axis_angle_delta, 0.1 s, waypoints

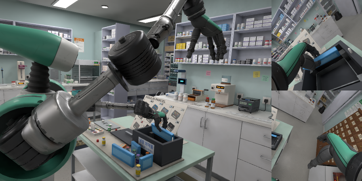R 569 -135 556, -1 0 -100, 100 0 -1, 96, tips 15 -12 123, 21 106 124, 4 106 125, -13 107 122, -28 104 102. L 634 214 156, 34 17 -92, -90 -23 -38, 12, tips 15 -33 124, 23 -60 126, 6 -61 125, -10 -42 56, -22 -42 51. Base. Camera 96 -665 523, 38 91 -15, 93 -38 4

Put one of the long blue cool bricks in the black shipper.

right position: 0.0 0.0 0.0; rotation: 0.08 -0.87 -0.49 0.2
left position: -0.3 0.6 -2.3; rotation: -0.80 -0.61 0.01 3.2; gripper: 0.0; thumb: 0.3 -2.2 -0.8; index: -0.1 1.2 -0.4; middle: 0.0 0.9 -0.4; ring: 0.1 0.1 0.1; little: 0.0 0.0 0.0
base: 0.0 0.0 0.0
